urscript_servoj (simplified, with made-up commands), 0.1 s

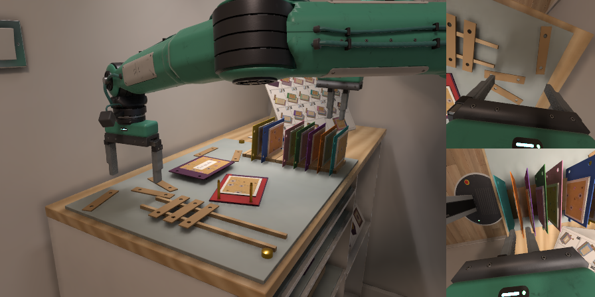R joints 109 19 -106 119 -80 74 0, 430 -5 145, 2 0 -100, 99 10 2, 22. L joints 91 49 -104 65 96 -78 -62, 705 472 54, 0 0 -100, 97 24 0, 110. Torso joints 640. Base. Camera 94 936 335, 59 -76 -29, -79 -61 0
right: servoj([1.8957, 0.3315, -1.8501, 2.0716, -1.3976, 1.2849, 0.0031])
right: rq_move(205)
left: servoj([1.5849, 0.8638, -1.8137, 1.1284, 1.6770, -1.3639, -1.0766])
left: rq_move(0)
set_torso([0.640])
set_base([0.000, 0.000, 0.0000])

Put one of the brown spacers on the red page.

left: servoj([1.5879, 0.8771, -1.8136, 1.1586, 1.6714, -1.3636, -1.0593])
set_base([0.000, 0.000, -0.0004])
